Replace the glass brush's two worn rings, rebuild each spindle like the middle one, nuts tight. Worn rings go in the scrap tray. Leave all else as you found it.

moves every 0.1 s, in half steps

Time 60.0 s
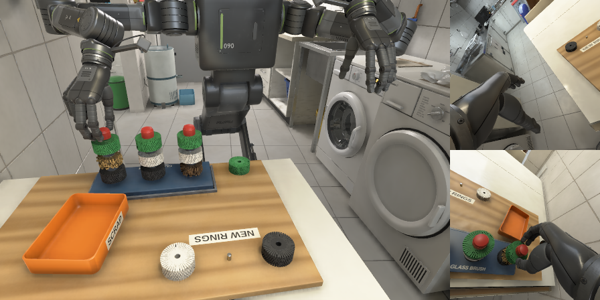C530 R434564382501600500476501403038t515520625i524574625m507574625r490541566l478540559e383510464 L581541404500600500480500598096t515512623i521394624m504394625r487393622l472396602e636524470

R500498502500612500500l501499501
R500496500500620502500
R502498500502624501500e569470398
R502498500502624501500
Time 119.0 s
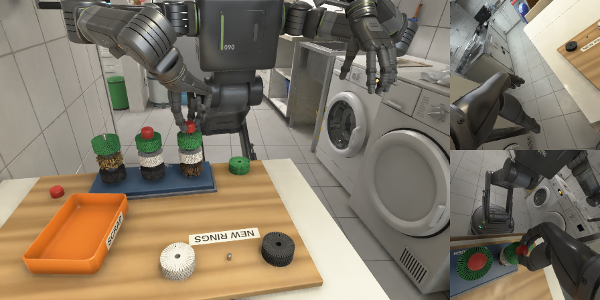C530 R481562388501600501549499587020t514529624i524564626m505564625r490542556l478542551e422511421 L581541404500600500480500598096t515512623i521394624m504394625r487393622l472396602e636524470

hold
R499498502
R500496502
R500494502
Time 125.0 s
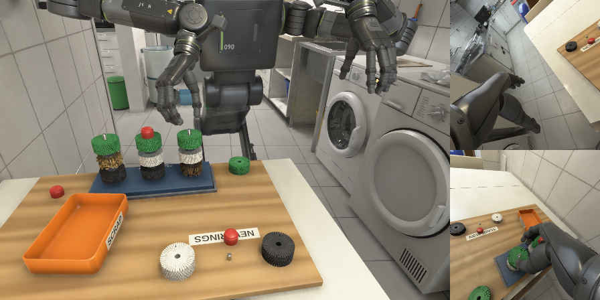C530 R480557389525594476431500428041t515519625i524574626m507575625r490541566l478539559e410498431 L581541404500600500480500598096t515512623i521394624m504394625r487393622l472396602e636524470

hold
hold
R502498501
hold
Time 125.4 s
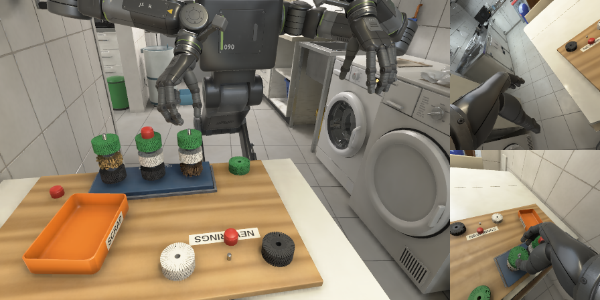C530 R481557389525594477431500428041t515519625i524574626m507575625r490541566l478539559e410498430 L581541404500600500480500598096t515512623i521394624m504394625r487393622l472396602e636524470

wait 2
Rt500499500i499501500
Rt500494501i498508501m499493497
Rt500483501i496519501m498475479
Rt500475500i494526499m499472463
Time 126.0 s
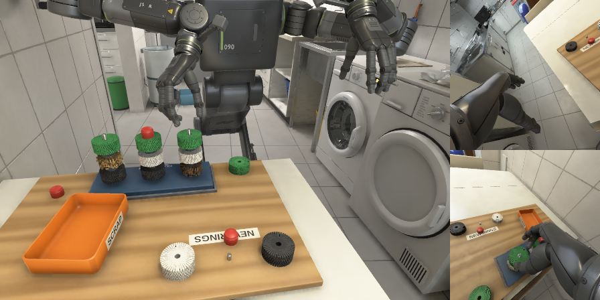C530 R481557389525594477431500428050t515508626i521589627m504556612r490541566l478539559e410498430 L581541404500600500480500598096t515512623i521394624m504394625r487393622l472396602e636524470

Rt501476498i494522497m501480459
Ri495512497m501493475
Rm501498486
Rt500497499
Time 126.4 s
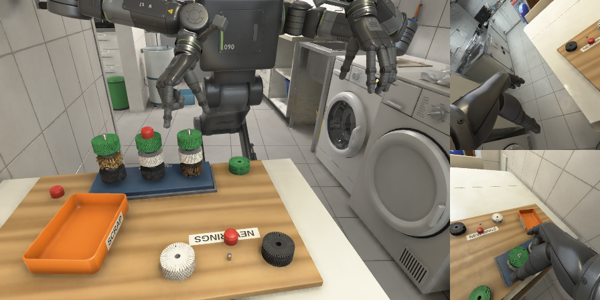C530 R481557389525594477431500428071t515489623i515605624m506543577r490541566l478539559e410498430 L581541404500600500480500598096t515512623i521394624m504394625r487393622l472396602e636524470

Rm500500496
R500506500t500509501i500495501
R500522500t500515502i500490502
R499538502t500514501i500488501
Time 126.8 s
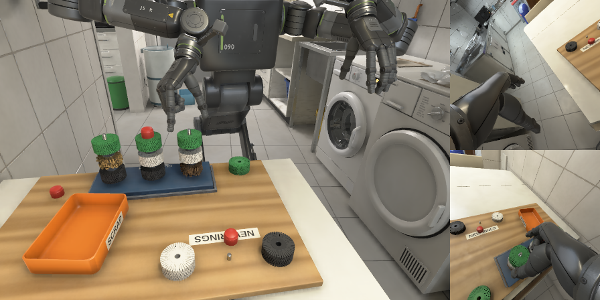C530 R481561389525594477431500428055t516499625i515595627m506544574r490541566l478539559e410499430 L581541404500600500480500598096t515512623i521394624m504394625r487393622l472396602e636524470

R499548502t499505500i500493499
R499546502t499503499i500496498
R500536502t500505500i500502500
R500520502t500501500i499500500e505506495
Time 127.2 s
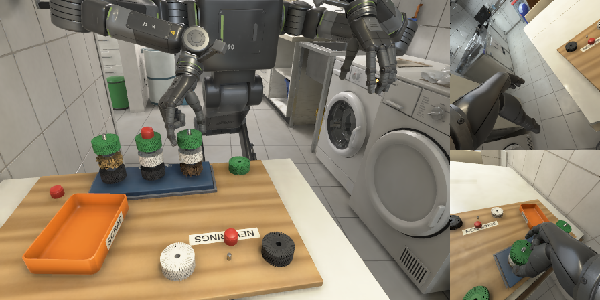C530 R481570389525594477431500428048t515505624i515592626m506544574r490541566l478539559e411504428 L581541404500600500480500598096t515512623i521394624m504394625r487393622l472396602e636524470

R500508502i500499500e501498498
hold
hold
hold
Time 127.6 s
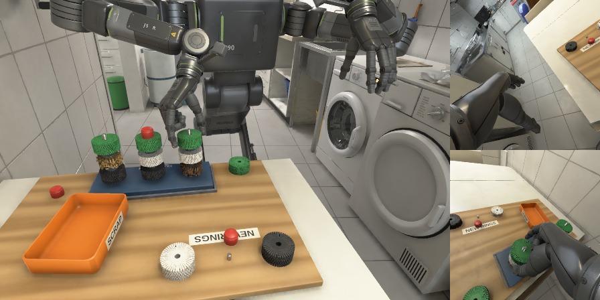C530 R481570389525594477431500428048t515504624i515590626m506544574r490541566l478539559e412504428 L581541404500600500480500598096t515512623i521394624m504394625r487393622l472396602e636524470

hold
Rt500502500i500499500
Rt500507500i500493500
Rt500512500i500489500
Rt500511500i500489500
Rt500500499i500499500
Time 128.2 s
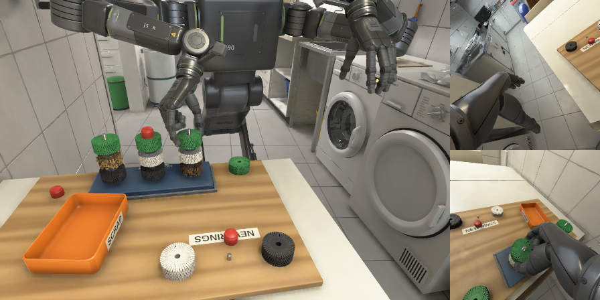C530 R481570389525594477431500428034t515513625i515581626m506544574r490541566l478539559e412504428 L581541404500600500480500598096t515512623i521394624m504394625r487393622l472396602e636524470

Rt500503500i500496500m500500499
Rt501509499i501490499m500500497r500500497l501500498
Rt501514499i501486498
Rm500500497r500500497l501500497
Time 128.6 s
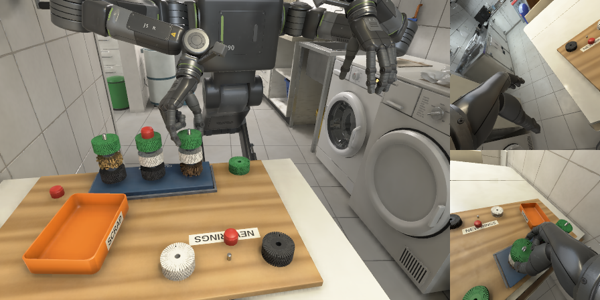C530 R481570389525594477431500428033t515513624i515579625m506544572r490541563l479539558e412504428 L581541404500600500480500598096t515512623i521394624m504394625r487393622l472396602e636524470

Rt500516498i501485498m500500497r500500497
Rt501517498m500500497l501500498
Rm500500497r500500497l500500498
Rt501516498m500500497l500500498
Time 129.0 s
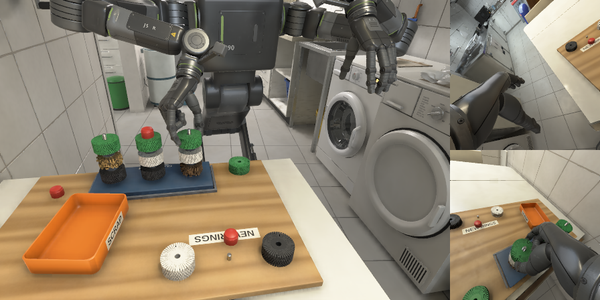C530 R481570389525594477431500428033t515514624i515579625m506544568r490540561l479540555e412504428 L581541404500600500480500598096t515512623i521394624m504394625r487393622l472396602e636524470

R499494502i502485498m501500497r500501497l500500498
R499476502
R500452502m500500497r500501498l500501498
R503424497
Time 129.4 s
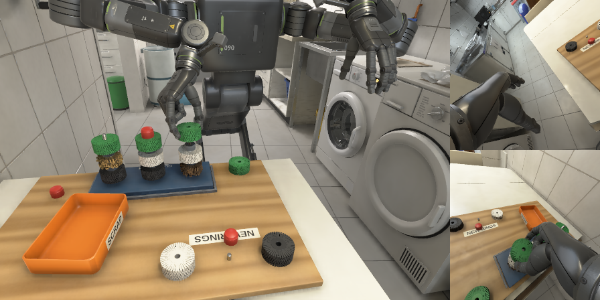C530 R481564389525594477431500428033t515514624i515579625m506544564r490541557l479540552e411502429 L581541404500600500480500598096t515512623i521394624m504394625r487393622l472396602e636524470

R508412490e502456508 Le498500500
R524452465m500501499r500501499l500501499e526468489
R543510440
R550556428
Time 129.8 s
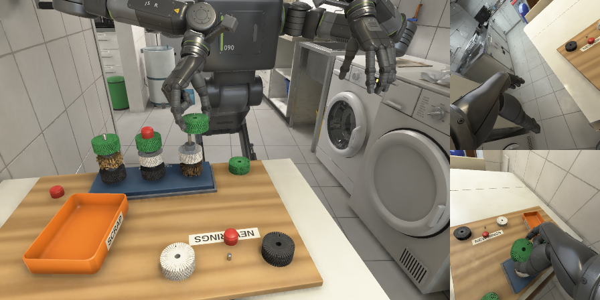C530 R486557382525594477431500428033t515514624i515579625m506545563r490542557l478541551e416497427 L581541405500600500480500598096t515512623i521394624m504394625r487393622l472396602e636525470

R550566428
R547574433498502500500
R542576438e566540467
R533584452e557546473
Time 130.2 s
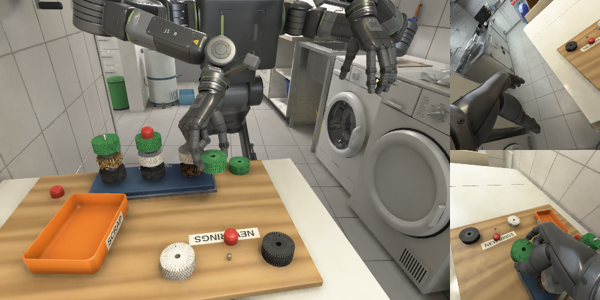C530 R497574365524594477430500428033t515514624i515579625m506545563r490542556l478541551e429505418 L581541404500600500480500598096t515512623i521394624m504394625r487393622l472396602e636524470

R523594467e545550481
R511600485e528556489
R502582493e519546495
R497562503e512536497
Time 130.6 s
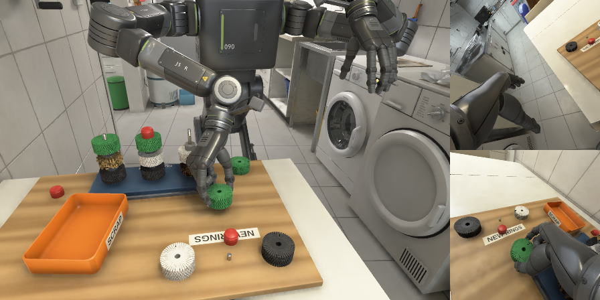C530 R499593362524594476430500428033t515514624i515579625m506545563r490542556l478541551e437515416 L581541404500600500480500598096t515512623i521394624m504394625r487393622l472396602e636524470

R499538504
R500516502
hold
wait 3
R497498503
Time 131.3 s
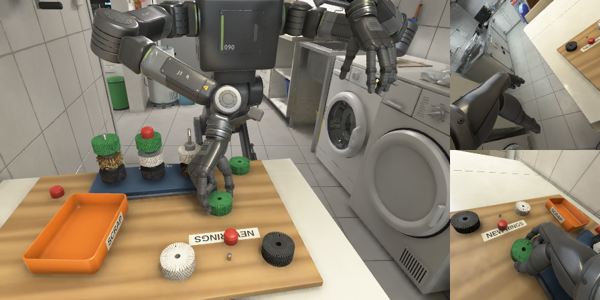C530 R499597362524594476430500428033t515514624i515579625m506545563r490542556l478541551e438519415 L581541404500600500480500598096t515512623i521394624m504394625r487393622l472396602e636524470

hold
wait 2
R498496500t500509499i500492499
Rt500501500i500499500
R499492502t500499500i500501500
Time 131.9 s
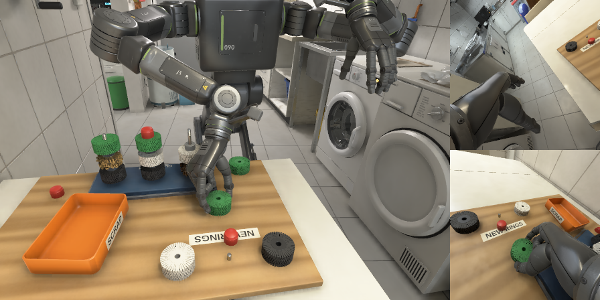C530 R498597362524594476430500428035t515513624i515580625m506545563r490542556l478541551e437518415 L581541404500600500480500598096t515512623i521394624m504394625r487393622l472396602e636524470

R499488502t500498500i500501500
R499470502t500498500i500502500
R499450502t500498500i500502500
R493426512t500493500i500508500m500499504r500499502l500499502e481458505
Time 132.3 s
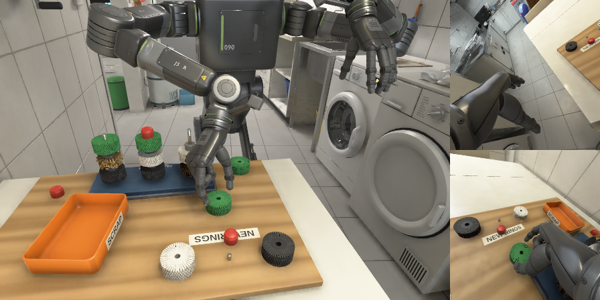C530 R498589362524594476430500428038t515510624i515582625m506545563r490542556l478541551e436516416 L581541404500600500480500598096t515512623i521394624m504394625r487393622l472396602e636524470

R484416527t500493500m500500506r500499504l501498505e468448512
R470414545m500500506l500499504e453450520
R459422560m500500506r500499506e443456527
R454432569m500499505l500500502e438462532
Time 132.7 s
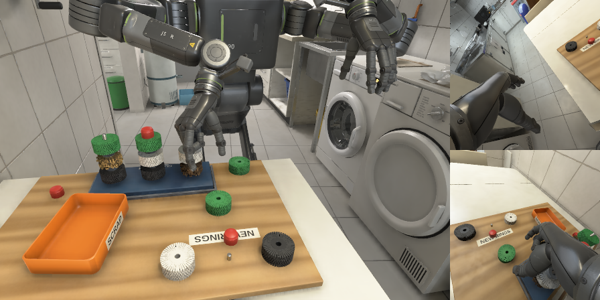C530 R492572372524594476430500428048t515504624i515589625m506544571r490540562l478540556e426505420 L581541404500600500480500598096t515512623i521394624m504394625r487393622l472396602e636524470

R454432569m500499504r500499505
R454436571m500500502r500500502
R456444569l500500502
R468468551r500500501
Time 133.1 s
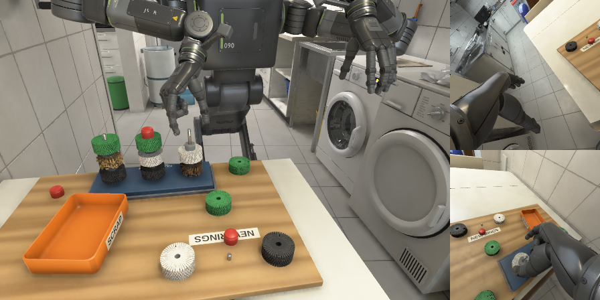C530 R482560386525594475430500428048t515504624i515589625m506544574r490540565l478540558e414500428 L581541404500600500480500598096t515512623i521394624m504394625r487393622l472396602e636524471

R479496532
R491506513l501499501
hold
hold
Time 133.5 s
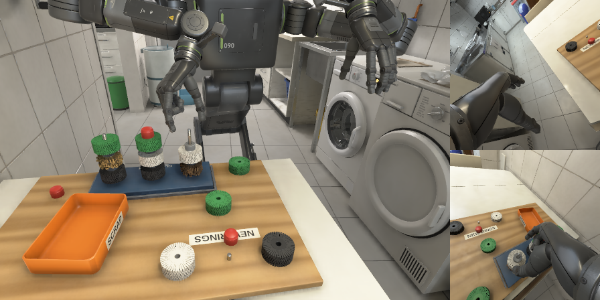C530 R480561389524594476430500428048t515504624i515589625m506544574r491540566l479539559e410500430 L581541404500600500480500598096t515512623i521394624m504394625r487393622l472396602e636524471

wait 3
R500498502
hold
hold
R500516502t500506500i500495500
R500536502t500511500i500489500e502514493
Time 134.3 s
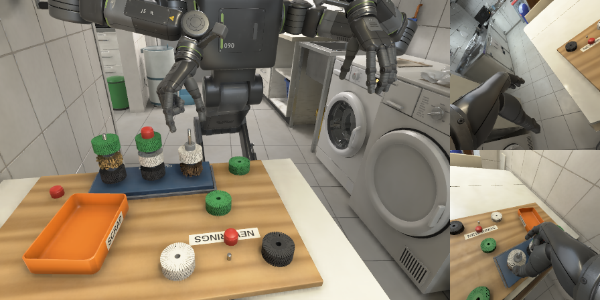C530 R481562389524594476430500428046t515505624i515588625m506544574r491540566l479539559e411501429 L581541404500600500480500598096t515512623i521394624m504394625r487393622l472396602e636523471

R500552502t500512500i500488500e506520490
R500554502t500510500i500494500e508522490
R500544502t500503500i500496500r500500499
R499530502t500498500
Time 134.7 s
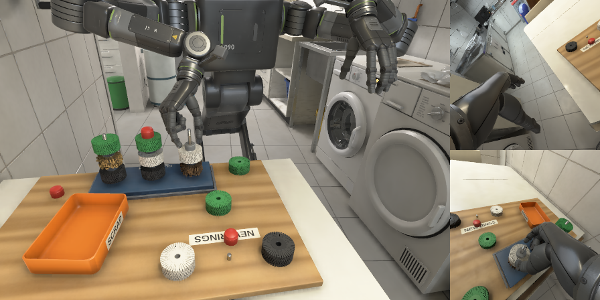C530 R481573389524594476430500428028t515517624i515577625m506544574r491540566l479539559e413505427 L581541404500600500480500598096t515512623i521394624m504394625r487393622l472396602e636524470

R499514502t500502500i500497500
Rt501505499i501494499
Rt500502500i500499500r499500500
Rt500502500i500498500
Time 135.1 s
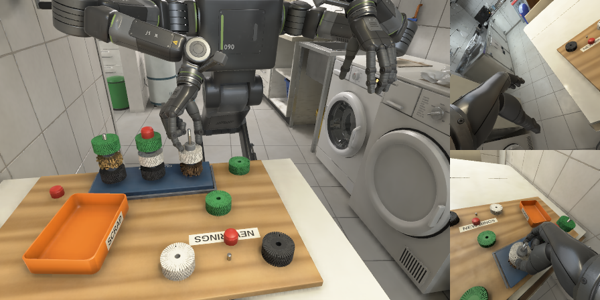C530 R481575389524594476430500428025t515519624i515573625m506544574r490540566l479539559e413506427 L581541404500600500480500598096t515512623i521394624m504394625r487393622l472396602e636524470

hold
Rt500507500i500492500
Rt500511500i500488500
Rt500511500i501488500
Rt500510500i500495500
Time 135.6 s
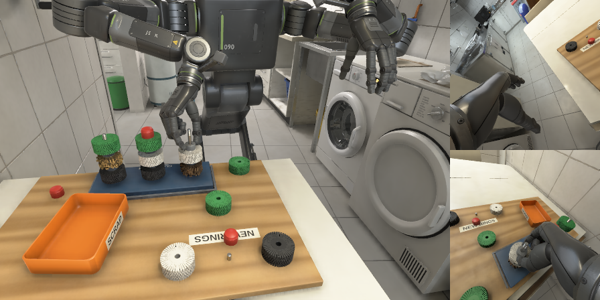C530 R481575389524594476430500428012t515527625i515564626m506544574r490540566l479539559e413506427 L581541404500600500480500598096t515512623i521394624m504394625r487393622l472396602e636524470

Rt500502499i500497499
Rt500506498i501491497m500500498r500501498l500501499
Rt501511496i503485495m500500497r500500497l501500497
Rt501513496m500500497l501500497
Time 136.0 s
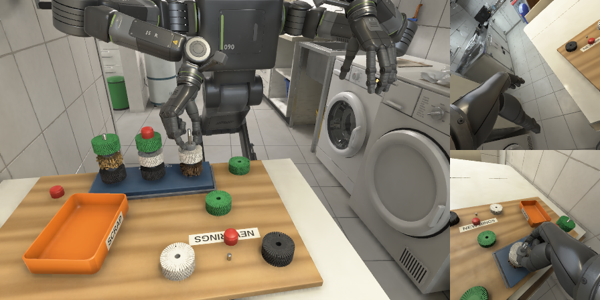C530 R481575389524594476430500428011t515527624i515563625m506544572r490540564l479539558e413506427 L581541404500600500480500598096t515512623i521394624m504394625r487393622l472396602e636524470

Rt501515496i502485496m500500497r500500497l501501497
Rm500500497r500500497l501500498
Rm500500497l500500498
Ri502485495m500500497r500501497l500500498
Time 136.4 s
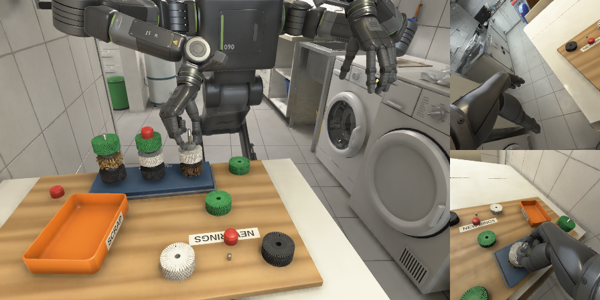C530 R481575389524594476430500428011t515528624i515563626m507544569r490540561l479539555e413506427 L581541404500600500480500598096t515512623i521394624m504394625r487393622l472396602e636524470

R500494502
R500474502m500500497r500501497l500501498
R500450502
R500422502m500500497r500501498l500501498e493460512
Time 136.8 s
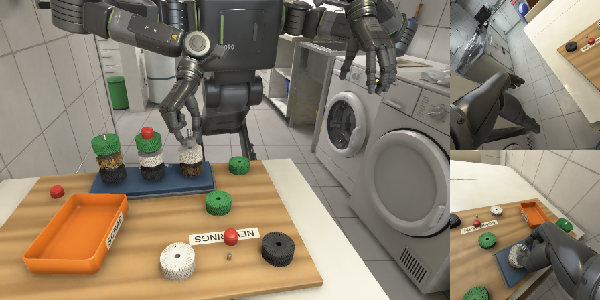C530 R481570389524594476430500428011t515528624i515562626m507544565r490541558l478540552e412504428 L581541404500600500480500598096t515512623i521394624m504394625r487393622l472396602e636524470

R508414500
R539454490
R569514480m500501499r500501499l500501500
R588548474e591518444
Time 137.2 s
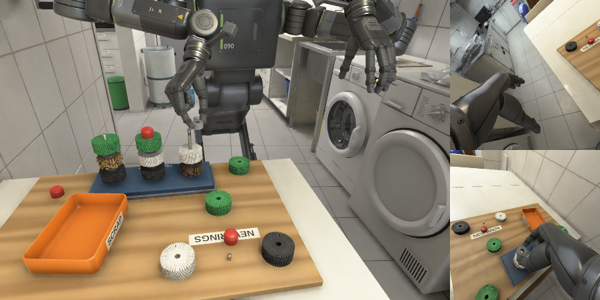C530 R488562387524594476430500428011t515527624i515562626m507544563r490542556l478541551e418499425 L581541405500600500480500598096t515512623i521394624m504394625r487393622l472396602e636524471

R590558473e595524449
R585562477500498500500e589532459
R578566480e589540467
R557578488e566548477
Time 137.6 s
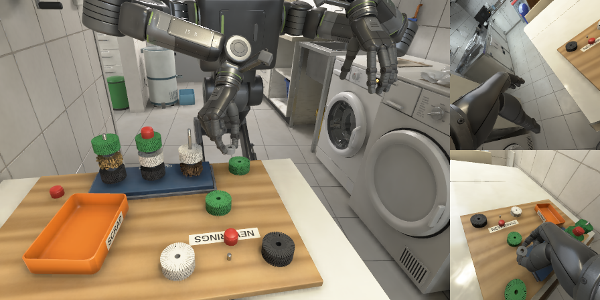C530 R506575381524594477431500428011t515527624i515562626m507545563r490542556l478542551e438506415 L581541404500600500480500598096t515512623i521394624m504394625r487393622l472396602e636524470

R535590493e550556485
R514588497e529552493
R504576499e518546498
R498554500e510534499
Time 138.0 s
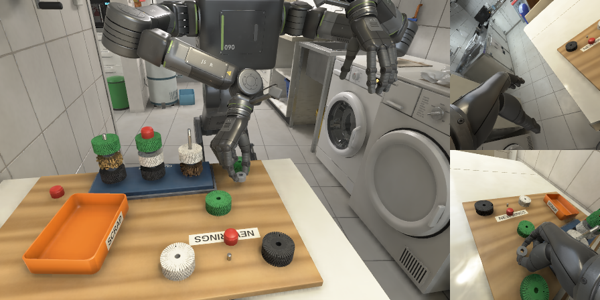C530 R511591380524594477431500428011t515527624i515562626m507545563r490542556l478542551e446517413 L581541404500600500480500598096t515512623i521394624m504394625r487393622l472396602e636524470

R499532502
R499514502
hold
hold
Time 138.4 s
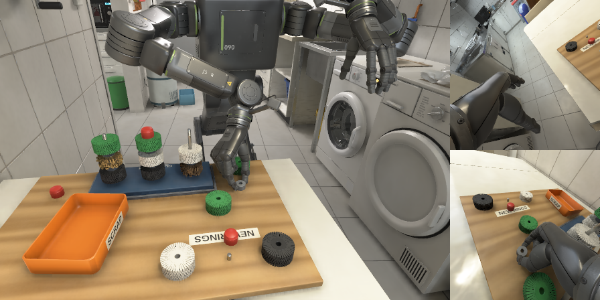C530 R511598380524594476431500428011t515527624i515562626m507545563r490542556l478542551e447520413 L581541404500600500480500598096t515512623i521394624m504394625r487393622l472396602e636524470

Rt501511498i502489497r500501500
R498496500t500504499i500496499
R498492500t500499500i500501500r500499500
R498488500i500501500r500499500
R499472502t500499500i500502500
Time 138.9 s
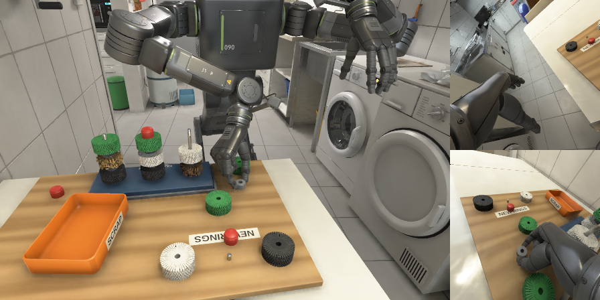C530 R511596380524594477431500428014t515526625i515564626m507545563r490542556l478542551e446519413 L581541404500600500480500598096t515512623i521394624m504394625r487393622l472396602e636524470

R499454502t500498500i500502500
R498428500t500494500i500507500m500500502r500500501l500499501e488458501
R496410501t500490500i500512500m500501504r500498503l500500503e486444503
R486402503t500486500i500515500m500498507r500499506l501498505e477442508
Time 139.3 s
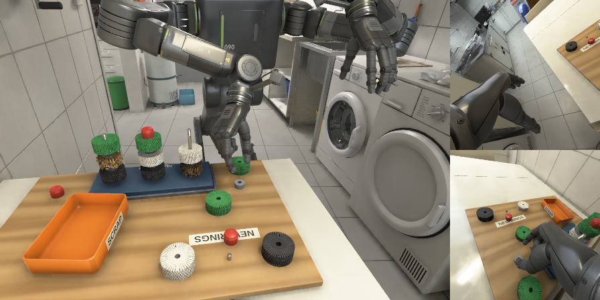C530 R511581380524594476431500428027t515518625i515574626m507545566r490541558l478541553e444511414 L581541404500600500480500598096t515512623i521394624m504394625r487393622l472396602e636524470

R474406511t500484500i500516500m500498508l501499503e460450512
R452416516t500487500i500514500m500499506r500500503l501498504e441456519
R435426520t500493500m499500504r500500502e431456528
R417442523r500500502
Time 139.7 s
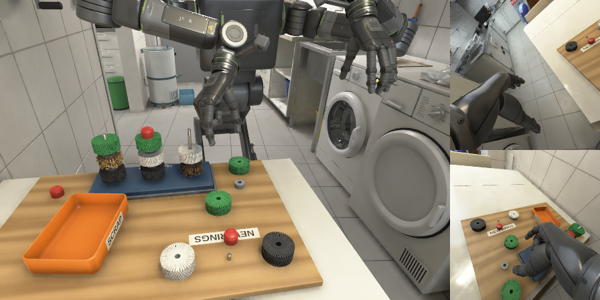C530 R500564383524594476431500428048t515504625i515590626m506543573r490540563l479539558e432501418 L581541404500600500480500598096t515512623i521394624m504394625r487393622l472396602e636524470

R408458527m500500501r500500502l500500502
R406476530r500500502
R414490526r500500502
R445532518e452518529
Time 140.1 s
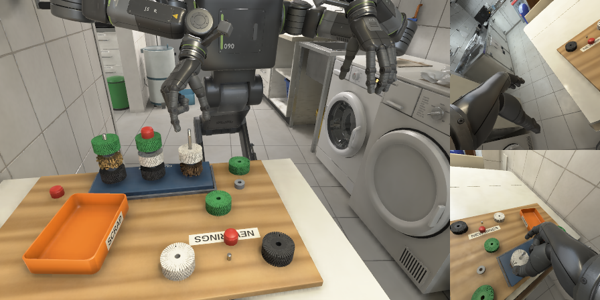C530 R481560388525594476431500428048t515504625i515590626m506543574r490540566l479539559e413499428 L581541404500600500480500598096t515512623i521394624m504394625r487393622l472396602e636524471

R479572507e488532501
R499586502e511538487
R502576500e513536486
R500552502e510526491
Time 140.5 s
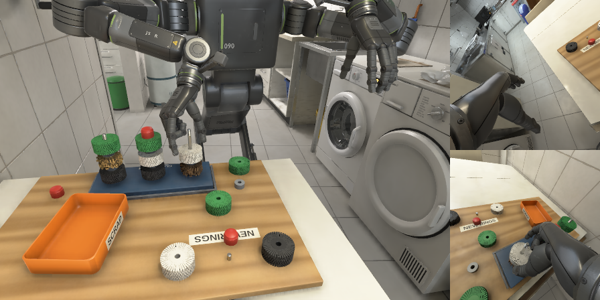C530 R481577389524594477431500428048t515504625i515590626m506543574r490540566l479539559e413506427 L581541404500600500480500598096t515512623i521394624m504394625r487393622l472396602e636523471

R499536504e506518492
R500510502e503506497
Re500502498
hold
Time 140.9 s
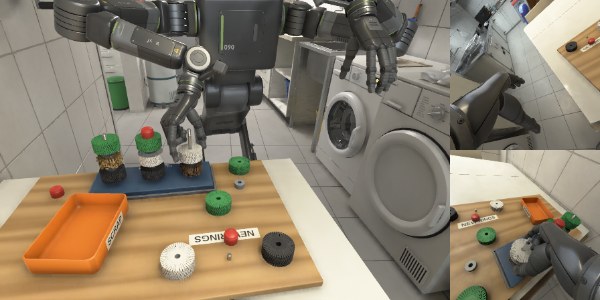C530 R481580389525594477431500428048t515504625i515590626m506543574r490540566l479539559e413509426 L581541404500600500480500598096t515512623i521394624m504394625r487393622l472396602e636524470

hold
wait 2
Rt500504500i500497500
Rt500510500i500492500
Rt500510500i500491500
